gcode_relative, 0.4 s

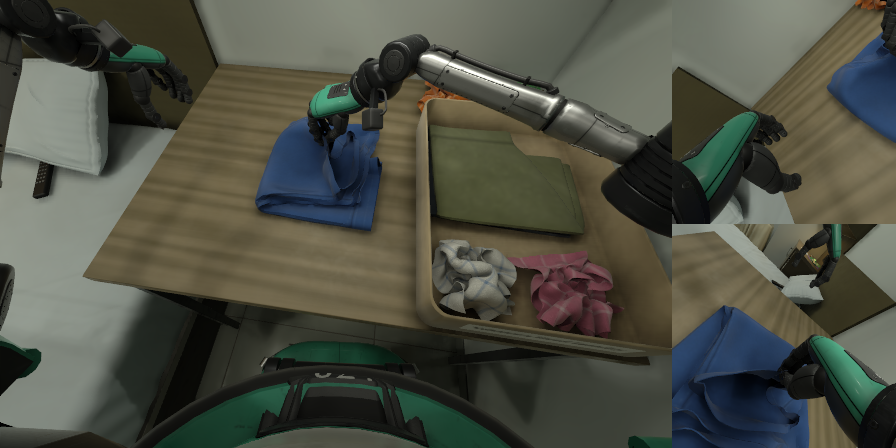R 556 40 863, 11 6 -99, 24 97 9, 0, tips 13 51 119, 17 59 126, 3 55 126, -13 50 122, -28 52 109. L 563 335 929, -1 0 -100, -97 26 1, 62, tips 15 -8 125, 21 -85 125, 4 -86 126, -12 -86 122, -27 -88 110. Base. Head 2 52. Camera 137 3 1254, 49 3 -87, 4 -100 -1

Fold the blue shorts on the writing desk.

T1 G91 G1 X8.0 Y-34.5 Z-13.1 A2.3 B-0.5 C0.1 S0.0
T2 G91 G1 X0.0 Y0.0 Z0.0 A0.0 B0.0 C0.0 S62.6
